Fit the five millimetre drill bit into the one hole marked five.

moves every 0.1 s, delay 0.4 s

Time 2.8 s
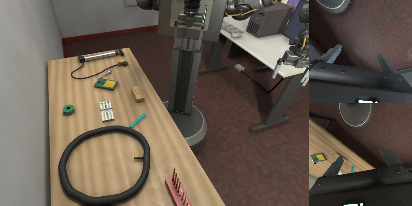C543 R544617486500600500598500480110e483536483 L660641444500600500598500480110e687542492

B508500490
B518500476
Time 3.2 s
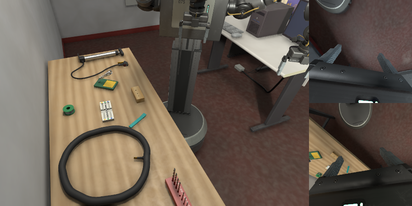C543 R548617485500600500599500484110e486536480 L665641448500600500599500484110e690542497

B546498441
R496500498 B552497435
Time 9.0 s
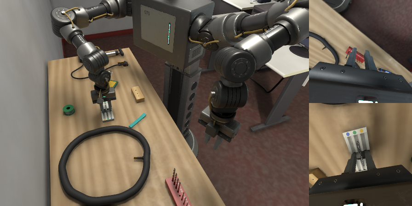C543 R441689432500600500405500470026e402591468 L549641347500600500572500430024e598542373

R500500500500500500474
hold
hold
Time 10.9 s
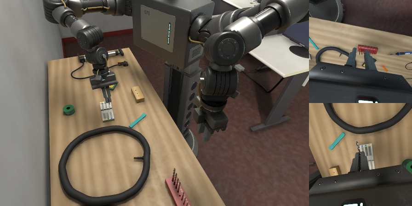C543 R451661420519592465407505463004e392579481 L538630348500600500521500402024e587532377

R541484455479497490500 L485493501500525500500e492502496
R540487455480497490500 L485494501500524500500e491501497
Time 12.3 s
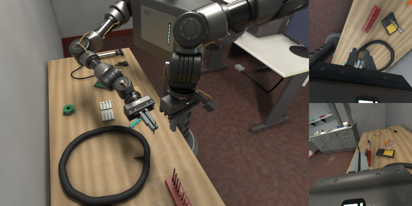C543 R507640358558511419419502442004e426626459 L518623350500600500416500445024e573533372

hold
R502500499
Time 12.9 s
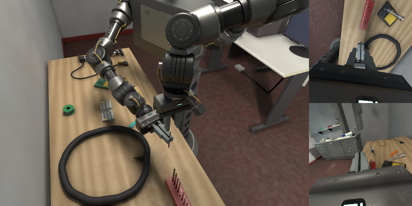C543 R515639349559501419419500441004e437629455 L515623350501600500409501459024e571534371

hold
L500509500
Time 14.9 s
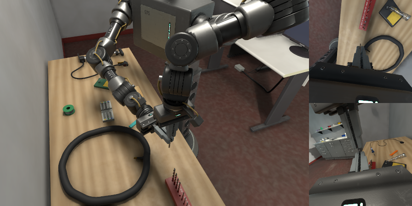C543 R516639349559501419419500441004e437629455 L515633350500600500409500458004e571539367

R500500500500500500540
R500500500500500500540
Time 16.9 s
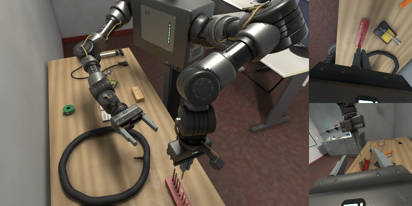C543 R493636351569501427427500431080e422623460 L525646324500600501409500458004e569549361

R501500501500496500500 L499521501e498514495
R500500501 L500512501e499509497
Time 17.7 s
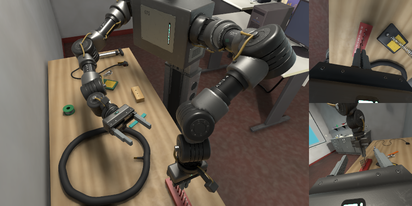C543 R491635352576501435435500424080e422621459 L526666323500600500409500458004e567561356

hold
hold
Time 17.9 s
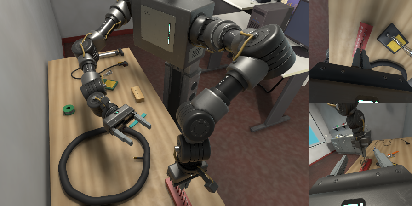C543 R491635352576501435435500424080e422621459 L526666323500600500409500458004e567561356

hold
L499501500
L498502500
L498504500
L499505500
L500506500
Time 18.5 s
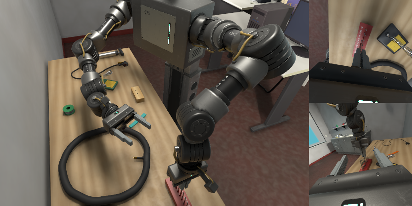C543 R491635352576501435435500424080e422621459 L526666323500600500409500458004e567561356

L500506500
L500506500
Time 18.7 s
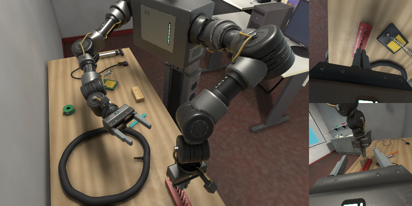C543 R491635352576501435435500424080e422621459 L525667323500600500409500458004e566562356

L500505500501500500500
L500505500
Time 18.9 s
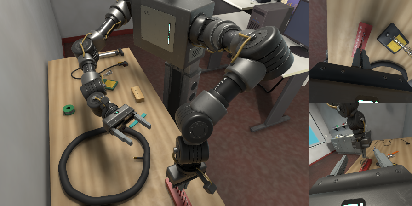C543 R491635352576501435435500424080e422621459 L525668323500600500409500458004e566562356

L500505500
L500506501
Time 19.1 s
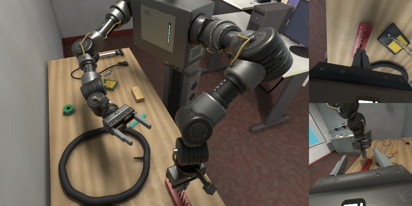C543 R491635352576501435435500424080e422621459 L525670323500600500409500458004e566563355

L500506501
L500505500
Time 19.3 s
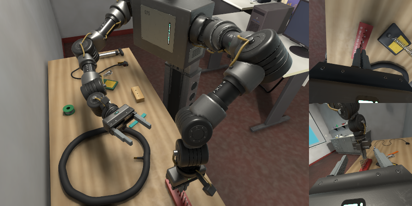C543 R491635352576501435435500424080e422621459 L525670323500600501409500458004e565564355

L500504500
hold
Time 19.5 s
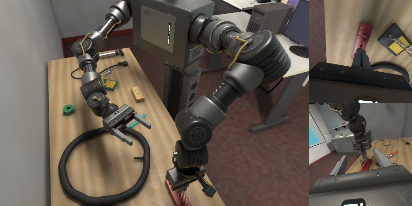C543 R491635352576501435435500424080e422621459 L525671323500600501409500458004e565564355

hold
hold
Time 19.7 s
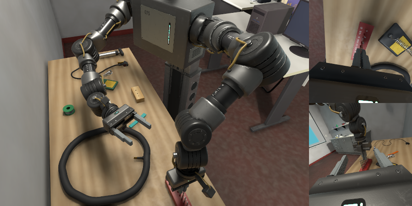C543 R491635352576501435435500424080e422621459 L525673323500600501409500458004e565565355

L500501499
hold
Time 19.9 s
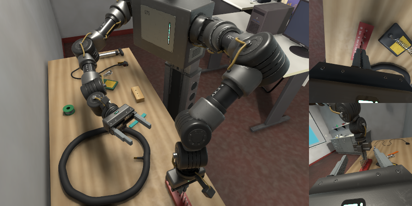C543 R491635352576501435435500424080e422621459 L525673323500600501409500458004e564565355

hold
hold
L500500500
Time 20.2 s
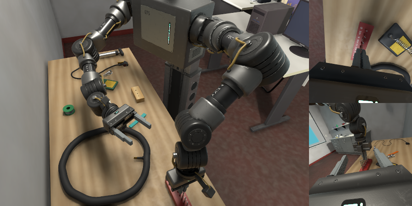C543 R491635352576501435435500424080e422621459 L525673323500600501409500458004e564565355

R500500500
hold
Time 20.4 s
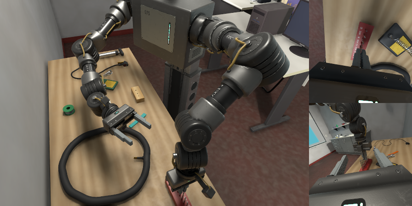C543 R491635352576501435435500424080e422621459 L525673323500600501409500459004e564565355

hold
L500500500500500500518
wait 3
L500496500
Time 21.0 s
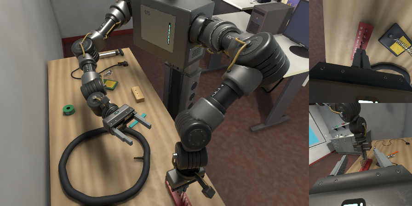C543 R491635352576501435435500424080e422621459 L525673323500600501409500458004e564565355

L500484501
L501470501
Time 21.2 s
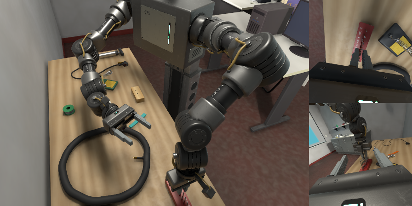C543 R491635352576501435435500424080e422621459 L525673323500600501409500458022e564565355

L505456503
L511448505
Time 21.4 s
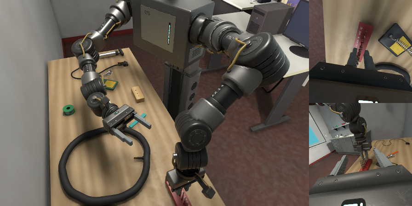C543 R491635352576501435435500424080e422621459 L525672323500600501409500458022e565565355

L517450507
L519460508
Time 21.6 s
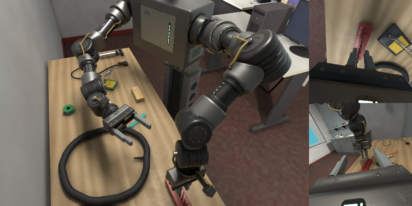C543 R491636352576501435435500424080e422621459 L525669323500600501409500458022e565564355

L513478506
L505492502
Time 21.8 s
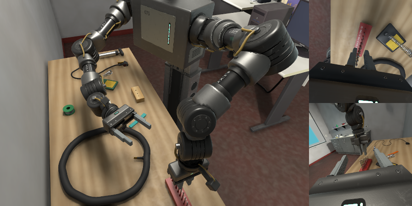C543 R491636352576501435435500424080e422621459 L527660323499600501409500458022e567559357

hold
hold
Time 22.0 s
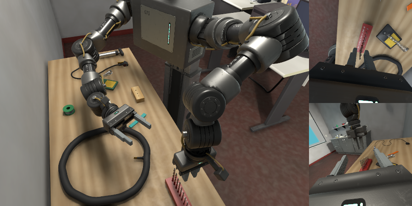C543 R491635352576500435435500424080e422621459 L531648325499600501409500458022e575550362

hold
hold
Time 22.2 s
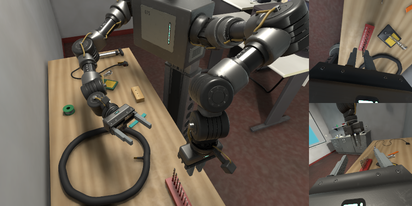C543 R491635352576501435435500424080e422621459 L533646326499600501409500458022e576549362

hold
hold
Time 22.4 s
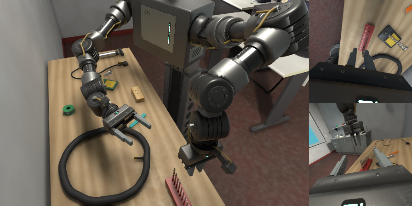C543 R491636352576501435435500424080e422621459 L532646325500600501409500458022e576549362

hold
hold
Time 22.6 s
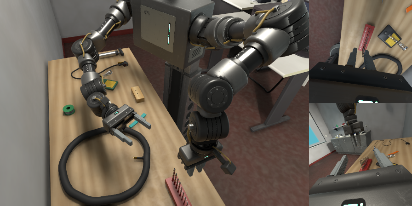C543 R491635352576501435435500424080e422621459 L533646326500600501409500458022e576549362

hold
hold
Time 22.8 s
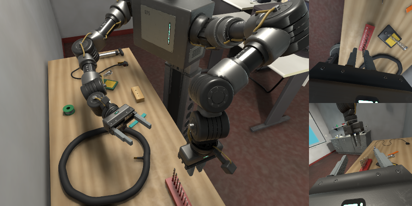C543 R491635352576501435435500424080e422621459 L533646326500600501409500458022e576549362

hold
hold
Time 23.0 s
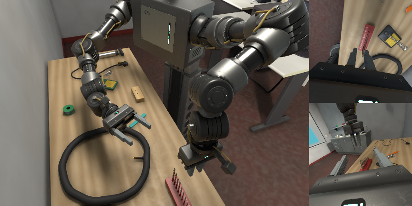C543 R491635352576501435435500424080e422621459 L532646326500600501409500458022e576549362

hold
hold
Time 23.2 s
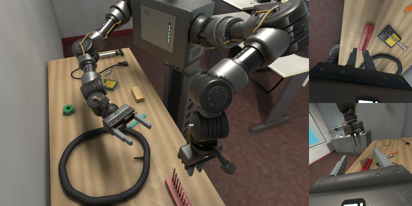C543 R491635352576501435435500424080e422621459 L533646326500600501409500458022e576549362

hold
hold
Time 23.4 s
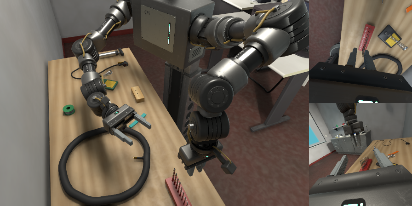C543 R491635352576501435435500424080e422621459 L533646326500600501409500458022e576549362

hold
hold
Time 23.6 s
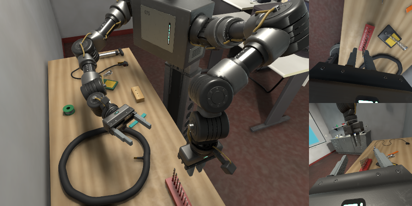C543 R491635352576501435435500424080e422621459 L532646326500600501409500458022e576549362

done
